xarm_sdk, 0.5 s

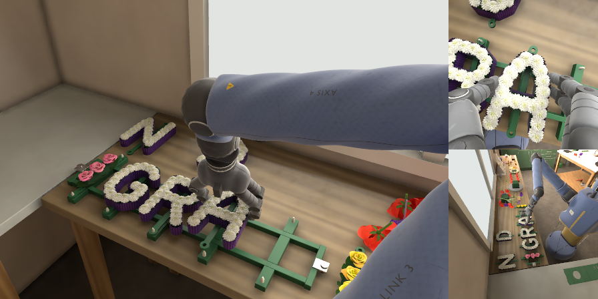R 690 -214 78, 35 -3 -93, -10 -100 -1, 93, tips 0 -56 177, 15 57 178, -15 60 178. Base. Camera 59 -315 683, 80 14 -58, 19 -98 2
arm.set_servo_cartesian([690.0, -214.4, 78.3, -179.4, -20.8, -5.7])
arm.set_gripper_position(518)
arm.move_thumb(0.0, -56.5, 176.6)
arm.move_index(15.2, 57.3, 178.1)
arm.move_middle(-15.2, 60.3, 178.2)
base.move(0.0, 0.0, 0.0)

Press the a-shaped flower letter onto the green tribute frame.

arm.set_servo_cartesian([688.5, -213.7, 58.4, -179.2, -20.3, -5.8])
arm.set_gripper_position(434)
arm.move_thumb(0.0, -28.5, 172.6)
arm.move_index(15.2, 35.3, 177.0)
arm.move_middle(-15.2, 39.3, 177.2)
